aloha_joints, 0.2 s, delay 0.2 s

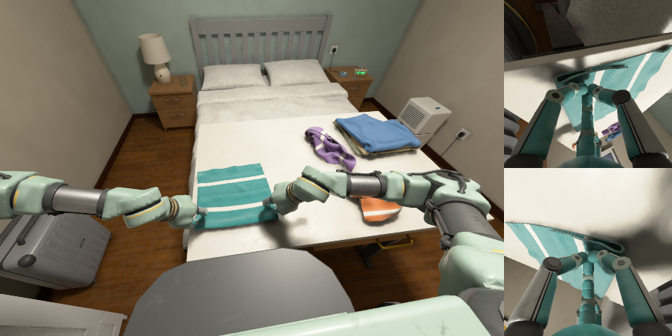R joints 58 47 -81 130 -159 84 86, 428 -122 869, 35 31 -88, -86 47 -17, 0, tips 0 -9 146, 8 3 146, -6 4 147. L joints 86 43 -119 131 -158 63 116, 423 118 869, 35 -31 -88, 86 48 17, 0, tips 0 8 147, 8 -4 147, -6 -5 148. Torso joints 397. Base. Head -8 48. Camera 104 -11 1430, 66 -9 -74, -14 -99 0
[1.509, 0.754, -2.070, 2.292, -2.759, 1.107, 2.026, 0.00, 0.000, 0.008, 0.147, 0.008, -0.004, 0.147, -0.006, -0.005, 0.148, 1.008, 0.828, -1.415, 2.275, -2.771, 1.463, 1.497, 0.00, 0.000, -0.009, 0.146, 0.008, 0.003, 0.146, -0.006, 0.004, 0.147, 0.397, 0.000, 0.000, 0.000, -0.141, 0.836]

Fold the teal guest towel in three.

[1.624, 0.730, -2.049, 2.148, -2.360, 0.997, 1.831, 0.40, 0.000, 0.036, 0.147, 0.031, -0.018, 0.147, -0.031, -0.019, 0.147, 1.113, 0.778, -1.366, 2.137, -2.531, 1.499, 1.379, 0.40, 0.000, -0.036, 0.146, 0.031, 0.018, 0.146, -0.032, 0.018, 0.147, 0.397, 0.000, 0.000, 0.000, -0.142, 0.836]
